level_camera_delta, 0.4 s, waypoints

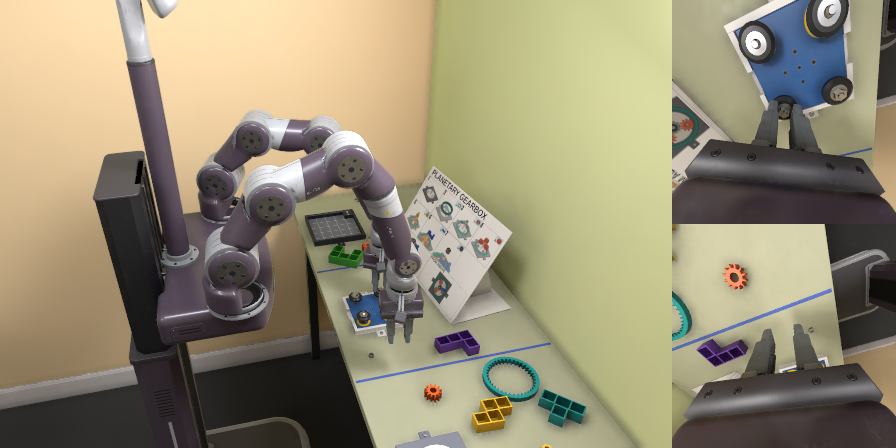R 129 920 986, -1 100 0, -100 -1 -6, 28. L 107 983 1253, -1 100 0, -95 -1 30, 20. Base. Camera 1040, -1 52 85, 100 2 0

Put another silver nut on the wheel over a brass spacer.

R500500500500500500500 L500500500500499500480 B500500500
